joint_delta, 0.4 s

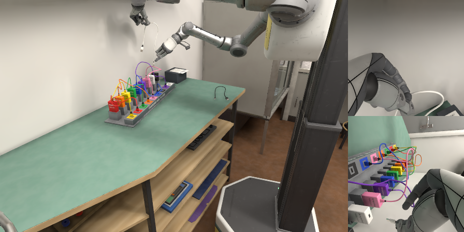R joints 26 38 -11 100 74 -60 -90, 729 -261 1029, 75 13 -64, -12 99 5, 10, tips 15 32 134, 16 70 136, 7 47 81, -11 44 72. L joints 97 15 -80 57 98 -38 52, 771 -233 1226, -22 -53 -82, -93 38 0, 0, tips 19 -48 124, 19 -59 125, 7 -48 68, -11 -47 60. Torso joints 849. Base. Camera 151 986 1373, 32 -82 -48, -94 -34 -4

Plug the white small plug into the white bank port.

R553489497365609474350501t500499500i500500499m500500500r500499500 L500502500503500500502501t505468478i507530477m500500500r500500500 B500500500
